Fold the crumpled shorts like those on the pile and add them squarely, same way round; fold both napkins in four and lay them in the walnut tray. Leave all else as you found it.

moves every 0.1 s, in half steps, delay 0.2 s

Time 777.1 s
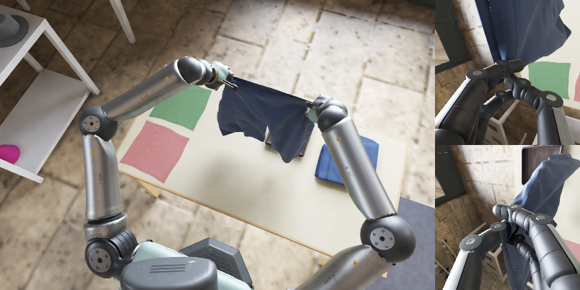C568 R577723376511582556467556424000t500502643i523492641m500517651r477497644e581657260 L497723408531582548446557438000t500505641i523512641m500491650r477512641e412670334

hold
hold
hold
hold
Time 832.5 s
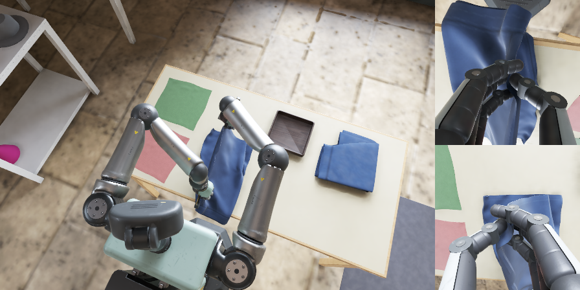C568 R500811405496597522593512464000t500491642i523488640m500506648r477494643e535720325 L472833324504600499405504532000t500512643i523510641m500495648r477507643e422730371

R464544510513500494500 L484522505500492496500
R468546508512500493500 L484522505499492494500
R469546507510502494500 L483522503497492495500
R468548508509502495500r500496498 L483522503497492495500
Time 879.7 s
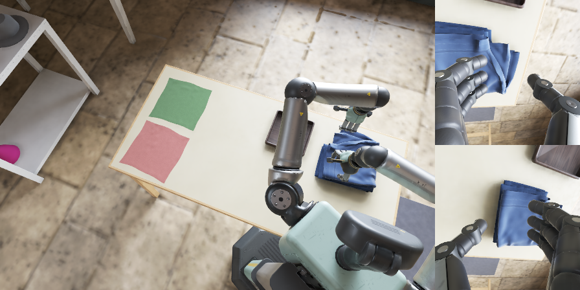C568 R617793342497599516502484599056t500462645i523536647m500536647r477536647e669706278 L635793397507598516529483594055t500538645i523464647m500464647r477464647e560704378

hold
R496498498 B499501500
B496504499
B493506499
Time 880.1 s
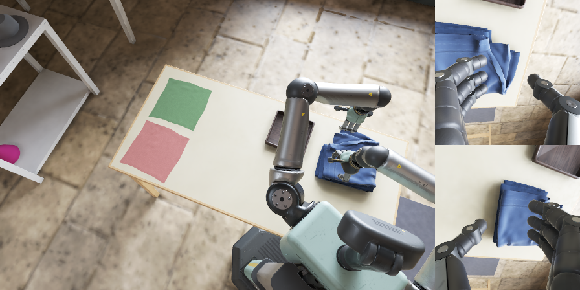C568 R618793342497599516502484599056t500462645i523536647m500536647r477536647e669706278 L636793397506599516529483594055t500538645i523464647m500464647r477464647e560704378

B490509498
B487511498
B484514498
B482517497
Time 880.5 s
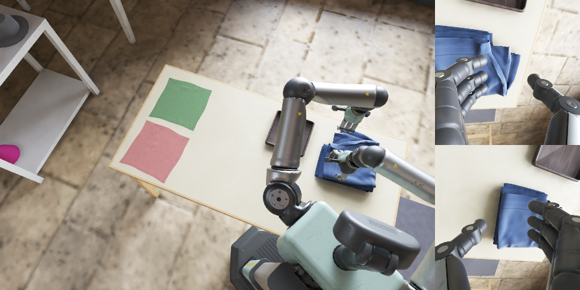C568 R614793342497599516502484599056t500462645i523536647m500536647r477536647e666706278 L633793397506599516530483594055t500538645i523464647m500464647r477464647e557704378

B479519496
B476521496
B474523496
B472525496
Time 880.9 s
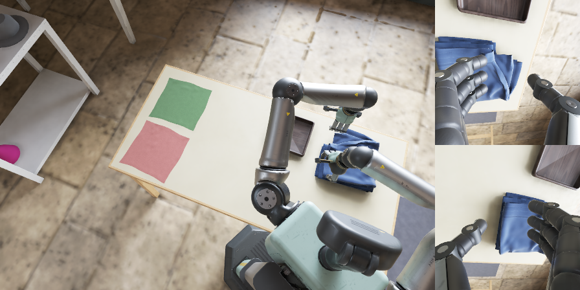C568 R604793342497599516503484599056t500462645i523536647m500536647r477536647e655706277 L623793397506599516530483594055t500538645i523464647m500464647r477464647e547704378

B469528495
B467530495
B465532495
B462534494
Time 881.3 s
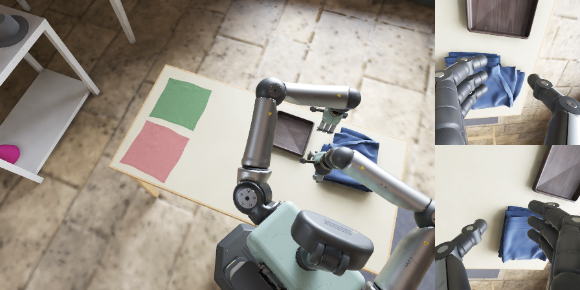C568 R589793342497599516505484599056t500462645i523536647m500536647r477536647e639706276 L609793396507599516532483593055t500538645i523464647m500464647r477464647e532704378

B460536493
B459537493
B456540493
B454542493
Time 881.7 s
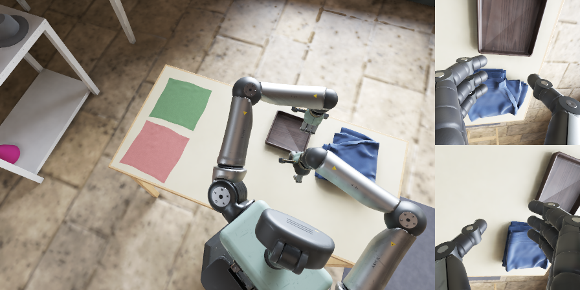C568 R569793342498599516506484599056t500462645i523536647m500536647r477536647e617706275 L589793396507599516533483593055t500538645i523464647m500464647r477464647e513704379

B454542493
B451543493
B450544492
B449546492
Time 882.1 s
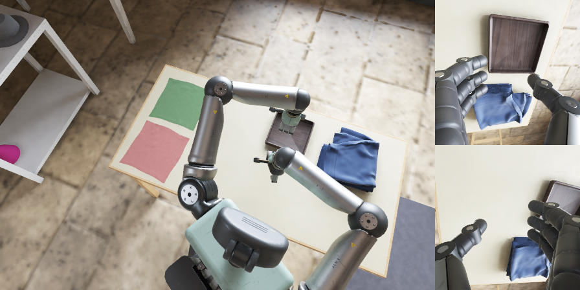C568 R544793342498599516509484598056t500462645i523536647m500536647r477536647e591706275 L566793396507599515535483592055t500538645i523464647m500464647r477464647e489704381

B448548491
B447548492
B446549492
B446549491
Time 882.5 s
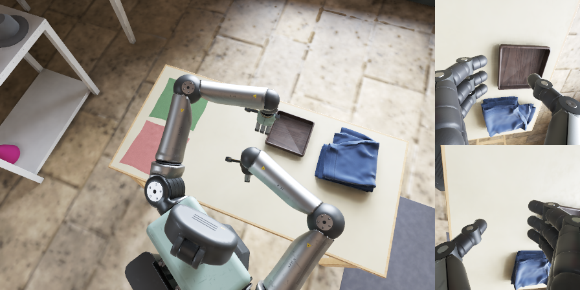C568 R516793343498599516511484598056t500462645i523536647m500536647r477536647e562706275 L540793396508599515538483591055t500538645i523464647m500464647r477464647e462704383

B444551491
B444550491
B445550491
B445550491
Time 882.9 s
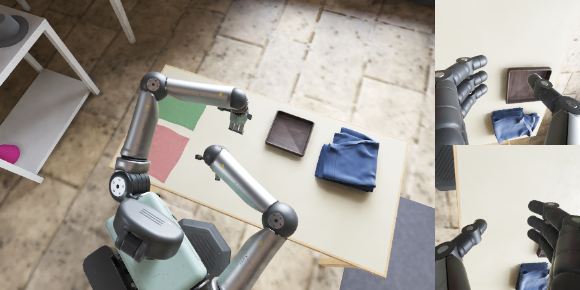C568 R487793345499599516514484598056t500462645i523536647m500536647r477536647e530706275 L511793398508599515540483590055t500538645i523464647m500464647r477464647e433704387

B445550491
B445550492
B444551491
B445549491
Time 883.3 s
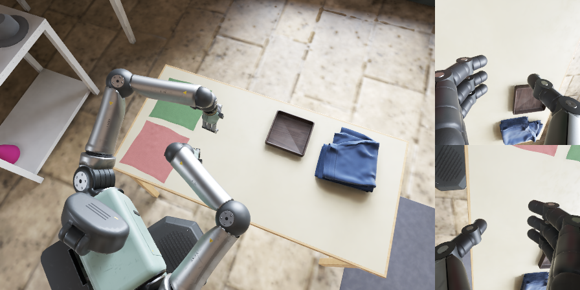C568 R456793348499599516516484597056t500462645i523536647m500536647r477536647e498706277 L482793400509599515542483589055t500538645i523464647m500464647r477464647e405704391

B445549492
B446548492
B448547492
B450546492
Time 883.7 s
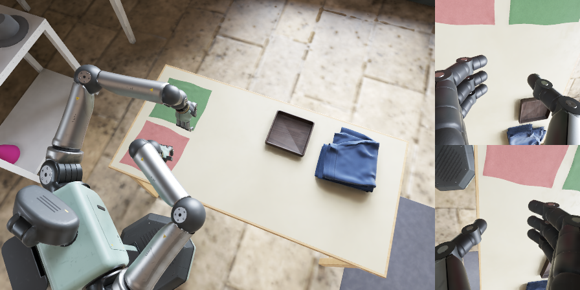C568 R426793351500599516519484597056t500462645i523536647m500536647r477536647e466706279 L453793402509599515545483588055t500538645i523464647m500464647r477464647e376704396

B451545492
B451545492
B453543492
B455540493
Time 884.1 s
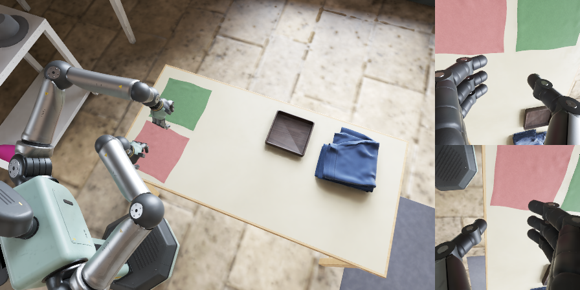C568 R399793355500599516521484596056t500462645i523536647m500536647r477536647e437706282 L427793406509599514547483587055t500538645i523464647m500464647r477464647e349704401

B456539493
B458538493
B459537493
B461535494
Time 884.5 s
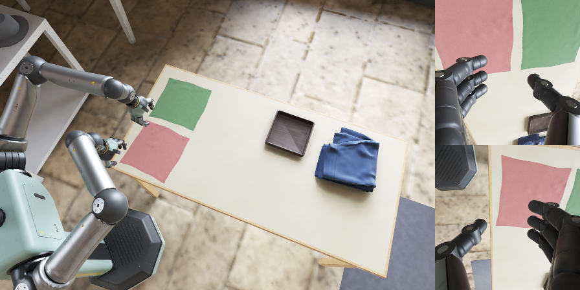C568 R373793360501599516523484596056t500462645i523536647m500536647r477536647e410706286 L403793409510599514549483586055t500538645i523464647m500464647r477464647e326704406

B464533495
B466530495
B468528495
B472525495
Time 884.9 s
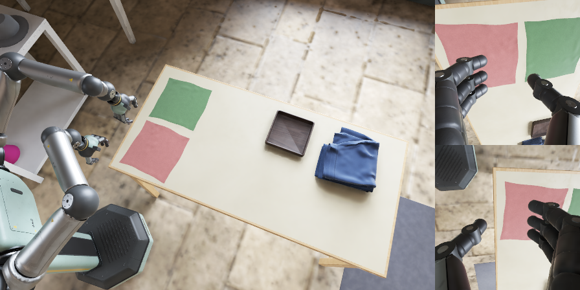C568 R353793364501599516525484595056t500462645i523536647m500536647r477536647e388706289 L383793413510599514551483585055t500538645i523464647m500464647r477464647e306704411

R501498494500500500500 B474523496
B476522496
B479519497
B481517497
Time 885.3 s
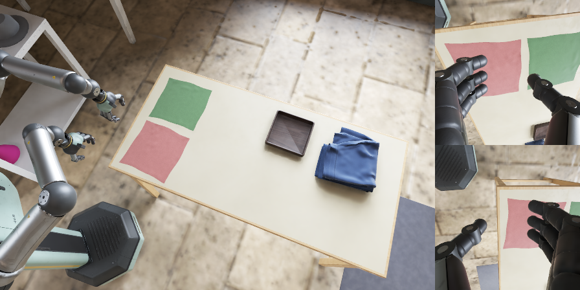C568 R337793367501599516527484595056t500462645i523536647m500536647r477536647e371706292 L369793415510599514552483584055t500538645i523464647m500464647r477464647e291704415

B484514497
B487512498
B490509499
R501500497 B493507499
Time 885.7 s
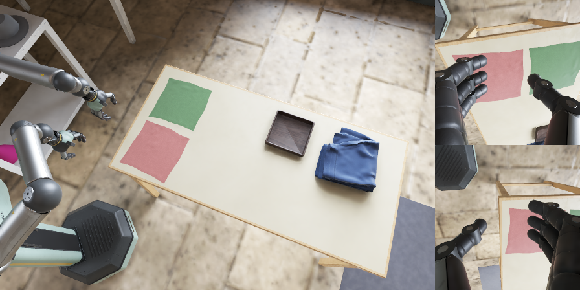C568 R327793369502599516527484595056t500462645i523536647m500536647r477536647e360706294 L359793418510599514553483583055t500538645i523464647m500464647r477464647e281704418

B495504499
hold
hold
hold
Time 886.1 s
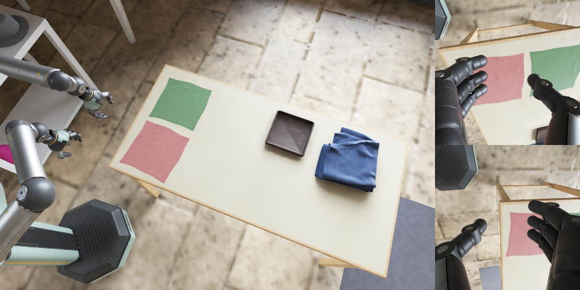C568 R323793370501599516528484595056t500462645i523536647m500536647r477536647e356706295 L355793418510599514553483583055t500538645i523464647m500464647r477464647e277704419

hold
hold
hold
B500501499
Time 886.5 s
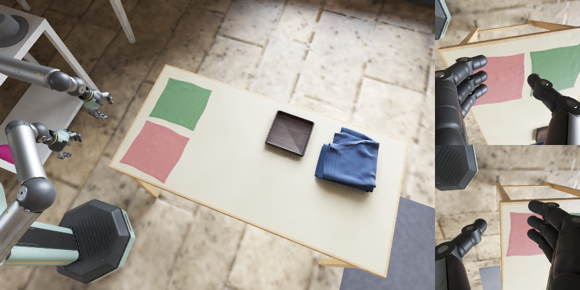C568 R323793370501599516528484595056t500462645i523536647m500536647r477536647e356706295 L355793418510599514553483583055t500538645i523464647m500464647r477464647e277704419

B501505496
B502511492
B503516487
B505521483
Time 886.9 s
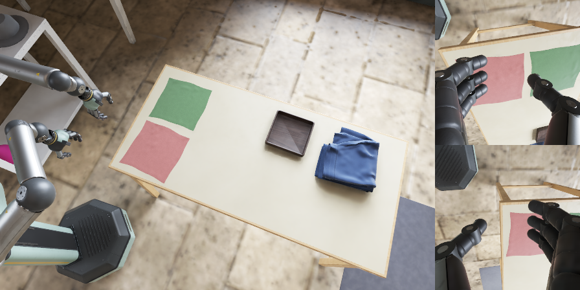C568 R323793370502599516528484595056t500462645i523536647m500536647r477536647e356706295 L355793418510599514553483583055t500538645i523464647m500464647r477464647e277704420

B506527479
B507532475
B508537471
B509541468
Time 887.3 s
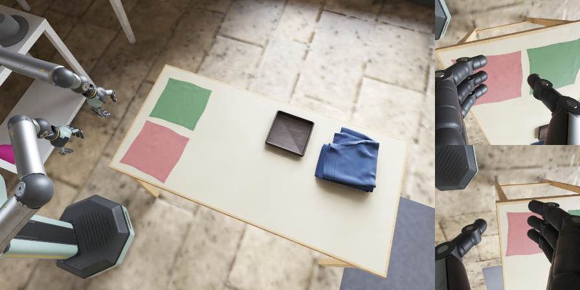C568 R325793376502599516533484593056t500462645i523536647m500536647r477536647e354706299 L359793422511599513557483580055t500538645i523464647m500464647r477464647e282704427

B510545464
B511548462
B512551459
B513554457
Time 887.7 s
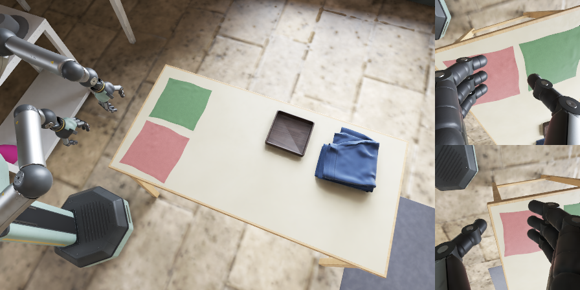C568 R329793386504599516542484589056t500462645i523536647m500536647r477536647e350706307 L368793429512599512565483574055t500538645i523464647m500464647r477464647e291704442

B513557455
B514559453
B515561451
B515562451
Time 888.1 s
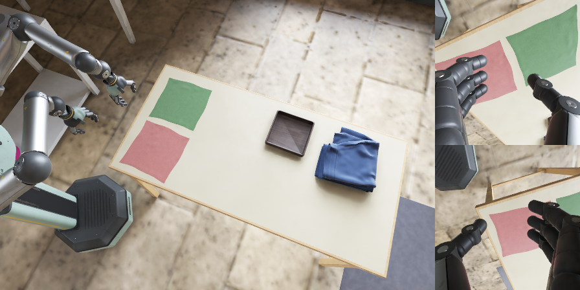C568 R337793399506599515553484583056t500462645i523536647m500536647r477536647e347706318 L381793436514599510574483565055t500538645i523464647m500464647r477464647e307704459

B515564449
B515565448
B515563449
B515563450
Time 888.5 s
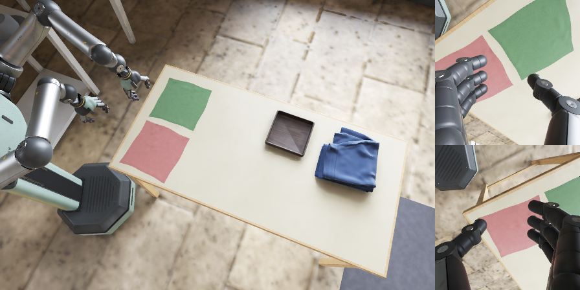C568 R348793412508599514565484574056t500462645i523536647m500536647r477536647e346706330 L397793443515599508583483553055t500538645i523464647m500464647r477464647e327704477

B515563450
B515560452
B515559453
B513557455
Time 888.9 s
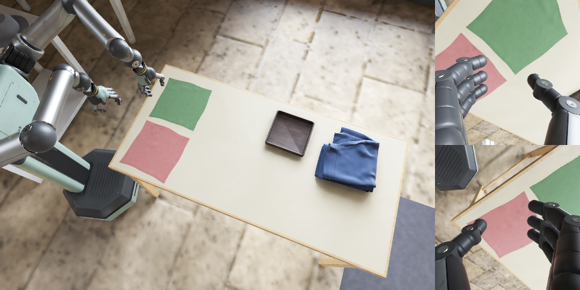C568 R361793425510599512576484563056t500462645i523536647m500536647r477536647e346706343 L414793447516599506590483539055t500538645i523464647m500464647r477464647e350704491

B512554457
B512550460
B511546463
B509542467
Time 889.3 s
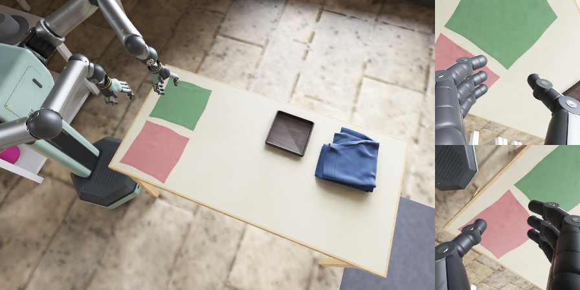C568 R374793434512599511584484552056t500462645i523536647m500536647r477536647e348706355 L430793448517599503595483526055t500538645i523464647m500464647r477464647e373704501

B508537470
B507533473
B506528477
B505524482
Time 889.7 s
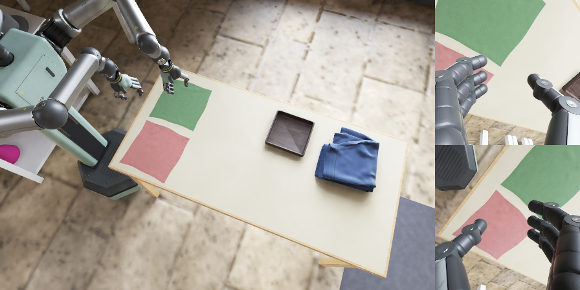C568 R385793439513599510589484543056t500462645i523536647m500536647r477536647e351706364 L442793447517599501597483516055t500538645i523464647m500464647r477464647e390704506

B504519485
B503513489
B502508494
hold
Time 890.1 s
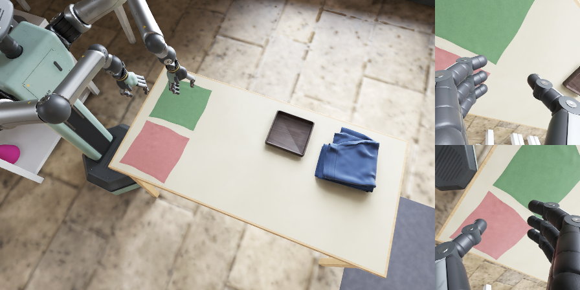C568 R391793441513599509591484537056t500462645i523536647m500536647r477536647e352706368 L449793447517599500598483510055t500538645i523464647m500464647r477464647e401704508

hold
hold
hold
hold
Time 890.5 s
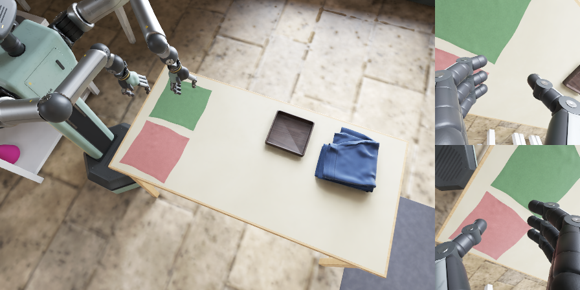C568 R392793442514599509592484536056t500462645i523536647m500536647r477536647e353706369 L450793446517599500598483509055t500538645i523464647m500464647r477464647e403704508

R502500487500492500500m500499500r500499500 L498500497500502500500t500499500i500501500r500501500
R503500470500484500500t500504500i500496500m500495500r500496500 L495498489501504502500t500496500i500504500m500504500r500504500
R506500452499476498500t500508500i500492500m500492500r500492500 L494498478501506502500t500492500i500508500m500508500r500508500
R508500441497468499500t500511500i500490500m500490500r500490500 L491500475501508502500t500489500i500510500m500510500r500510500
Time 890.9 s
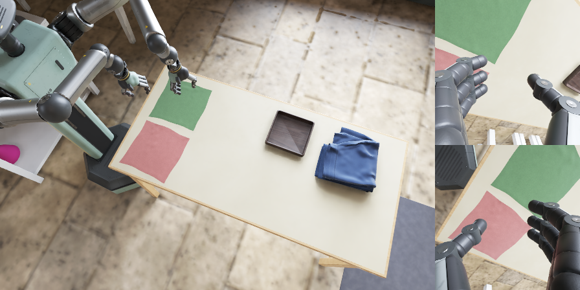C568 R392793441513599509591484539056t500462645i523536647m500535647r477536647e353706369 L450793446517599500598483509055t500537645i523465647m500464647r477464647e403704508

R510502440497464499500t500511500i500494500m500494500r500495500 L491502475500508504500t500497500i500502500m500501500r500501500
R509504443497464499500t500505500i500495500m500494500r500494500 L494504475500508504500t500489497i500506499m500505499r500505499
R509506443498464501500i500499500m500499500r500499500 L494506478500508504500t500497500i500503500m500503500r500503500
R509508443498464501500t500505499i500496499m500496499r500496499 L493508476501508502500t500496500i500504500m500505500r500505500
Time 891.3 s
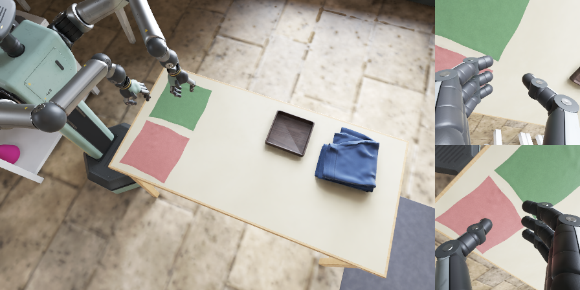C568 R395794429512599511580484558038t500471645i523527647m500526647r477527647e350705359 L449793441515599500599485503040t500529645i523473647m500472647r477472647e404704504

R510510444499466498500t500501500i500499500m500499500r500498500e486496469 L493510476501508502500t500498500m500501500r500501500
R510510444499466498500t500502500m500498500 L491510475500508504500t500488497i500506499m500505499r500505499
R509512445497464499500t500507498i500497499m500496499r500496499 L493512474500508504500t500499500i500501500m500501500r500501500
R510514447497464499500t500500501i500501500m500499500r500499500 L494514475501508502500t500495499i500504499m500504500r500504500
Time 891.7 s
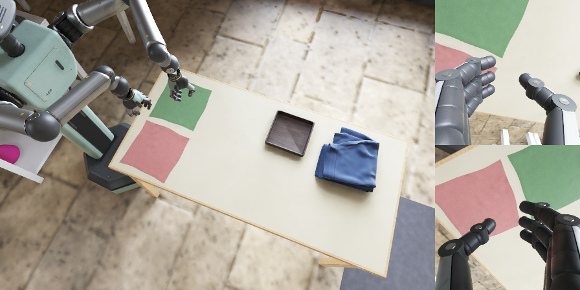C568 R398796417509599512561485578031t500475645i523524646m500523647r477524646e347705351 L448796436512599500599488497032t500525645i523476647m500475646r477475646e405705499

R511516449499464498500t500499500i500499500m500501500 L493516476501508502500t500505501i500498500m500500501r500500501
R511516449499466498500 L493516476500508504500t500504501
R511518449497466499500t500499500 L491518475500508504500m500499500r500499500
R511520449497464499500 L493520474499508503500
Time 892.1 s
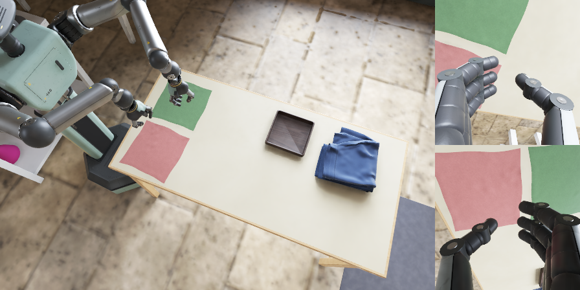C568 R400799406506599513537486592027t500476645i523524646m500522646r477522646e344705346 L447799431509600500599491491024t500520644i523479646m500478646r477478646e406706493

R511520453497464499500 L493520474501508502500
R511522453497464499500e501500502 L493522476502508503500
R511524453497466499500 L493524476500508504500
R512524455499466498500 L491524475499508503500
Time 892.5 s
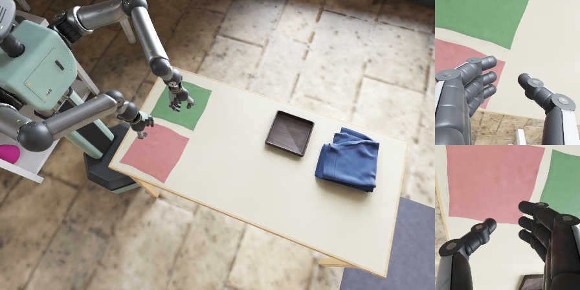C568 R403804395502599513511487599030t500475645i523523646m500523647r477523647e343706344 L446804425506600500599494485029t500524645i523477646m500477646r477477647e407709487

R510526456499464498500 L491526475501508502500
R510528456497464499500 L493526476502508503500
R512528458497466499500 L493530476500508504500
R512530458497466499500 L493530474499508503500
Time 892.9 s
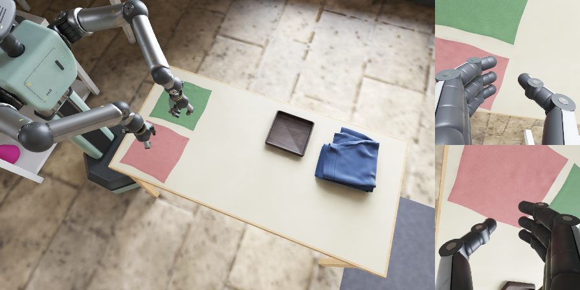C568 R406810384500599512484488598030t500475645i523523646m500523647r477523647e344707344 L445810420503600500598497478029t500524645i523477646m500477646r477477646e407713481

R513532457497464499500 L491532475499508503500
R513532459499464498500e514530508 L491532475499508503500
R511532460499464498500e513538502 L493534476502508503500
R510534459497464499500e515540505 L493534474502508503500
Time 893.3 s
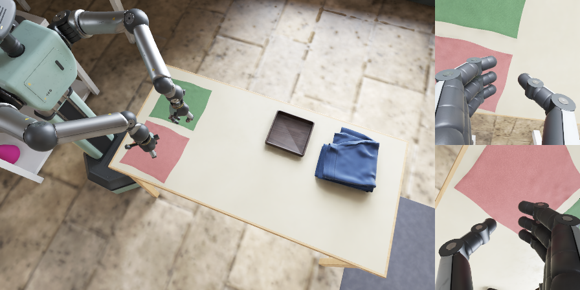C568 R410818374496599510455490589030t500475645i523523646m500523647r477523647e347711346 L444818413500600501596500472029t500524645i523477646m500477646r477477646e407719472

R511534460497466499500e516544507 L493534474499508503500
R512538462497466499500e517552508 L493538476499508503500
R513548464497464499500e518562510 L493548476501508502500
R514560466496464498500e519570516 L491560475501508502500
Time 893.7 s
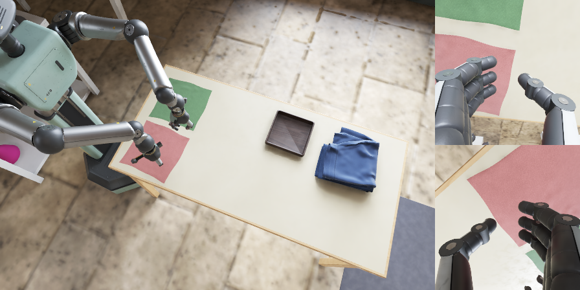C568 R413825366495600508436491576030t500475645i523523646m500523647r477523647e348717346 L443825408498600501594503467029t500524645i523477646m500477646r477477646e406723466

R513574464496464498500e519580523 L493574474500508504500
R511582468497466499500e517590534 L491582475500508504500
R509570476497472499500e515580536 L492568479e474576450
R506548482499480498500e511560533 L494546487500504500500e476566461
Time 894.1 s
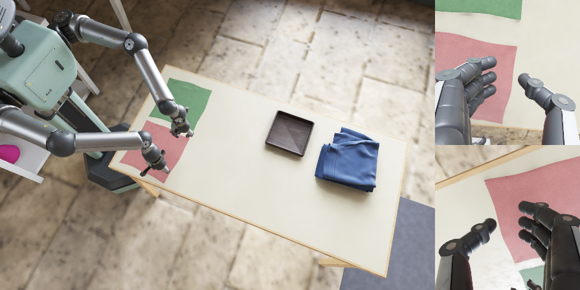C568 R416838358494600505417492556030t500475645i523523646m500523647r477523647e352732348 L442838403495600503592506461029t500524645i523477646m500477646r477477646e404733456

R500522493499490498500e506534522 L493522497
R496506500499496498500 L494506501
hold
hold
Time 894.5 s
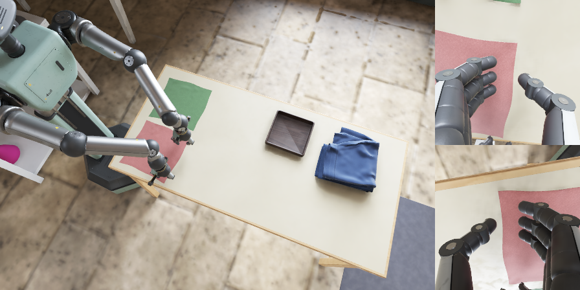C568 R418850353493600503410492542030t500475645i523523646m500523647r477523647e354744353 L441850399493600503590508458029t500524645i523477646m500477646r477477646e400745448

hold
hold
hold
R495500503 L496498505
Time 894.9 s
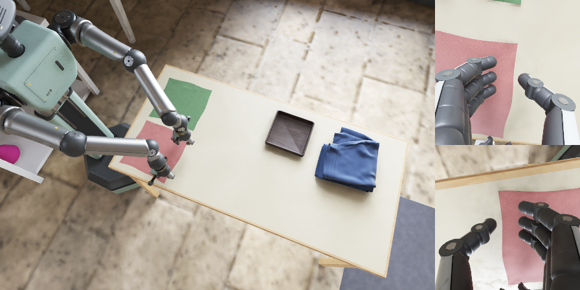C568 R418850353494600503410493542030t500475645i523523646m500523647r477523647e354744353 L441850399494600503590507458029t500524645i523477646m500477646r477477646e400745448

hold
hold
hold
R494504501 L495506503
R494512501 L493514504
